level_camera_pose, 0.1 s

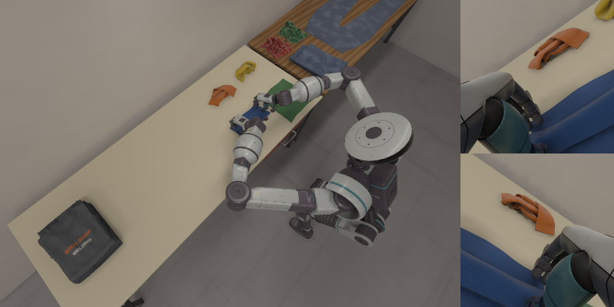R 235 1339 992, -10 99 8, -73 -13 68, 30, tips 21 33 153, 30 83 155, 6 84 154. L 86 1341 821, -9 99 8, 73 12 -67, 32, tips 21 -32 153, 30 -84 155, 6 -84 154. Base. Camera 2178, 2 90 43, 100 -2 0
R559835498490599508427487568030t500500500i500500500m500500500 L522835455491599508573512433032t500500500i500500500m500500500 B500500500

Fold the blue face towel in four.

R558835498490599509427487567045t500492500i500508500m500508500 L521835456490599509573514433045t500507500i500493500m500493500
